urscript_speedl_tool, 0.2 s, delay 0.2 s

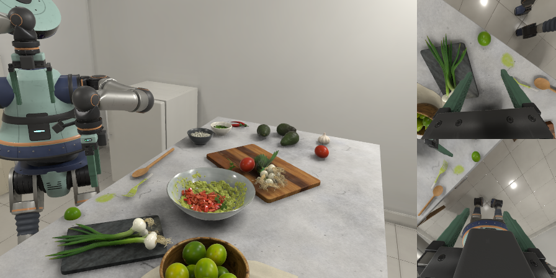R -517 263 936, 0 100 0, -94 0 -33, 80. L -311 449 806, 2 100 -2, -20 2 98, 67. Camera 575, 1 37 93, 100 -3 0

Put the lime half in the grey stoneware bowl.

speedl(in_tool([0.000, 0.000, 0.000, 0.00, 0.00, 0.00]), a=5) # right
rq_move(0) # right
speedl(in_tool([0.107, 0.009, 0.157, -0.03, 0.01, -0.13]), a=5) # left
rq_move(40) # left
